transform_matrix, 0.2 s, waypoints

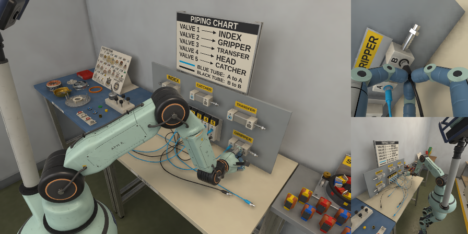R 636 -249 77, 96 -1 -29, -29 -1 -96, 7, tips 0 -11 133, 10 6 133, -10 6 133. Base. Camera -125 -561 799, 61 58 -55, 69 -72 0
matrix: -0.007 -0.285 0.958 0.636 -1.000 -0.006 -0.009 -0.249 0.008 -0.958 -0.285 0.077; gripper: 0.007; thumb: 0.000 -0.011 0.133; index: 0.010 0.006 0.133; middle: -0.010 0.006 0.133
base: 0.000 0.000 0.000

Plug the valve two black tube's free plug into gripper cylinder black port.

matrix: -0.007 -0.286 0.958 0.643 -1.000 -0.005 -0.009 -0.249 0.007 -0.958 -0.286 0.077; gripper: 0.006; thumb: 0.000 -0.012 0.132; index: 0.007 0.004 0.132; middle: -0.008 0.005 0.132
